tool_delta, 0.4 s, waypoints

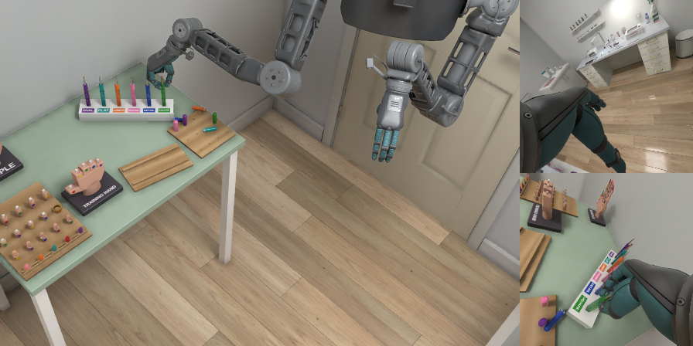R -216 1411 1568, 10 100 1, -99 10 -13, 7, tips 15 36 124, 24 59 125, 6 59 124, -10 40 64. L 392 1165 1125, 0 100 0, 19 0 98, 96, tips 15 12 123, 21 -106 124, 4 -106 125, -13 -107 122. Base. Camera 2301, 5 76 65, 100 -7 0

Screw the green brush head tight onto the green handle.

R500500499500509587493t501509498i499495499m500496499r500500496 L500500500 B500500500
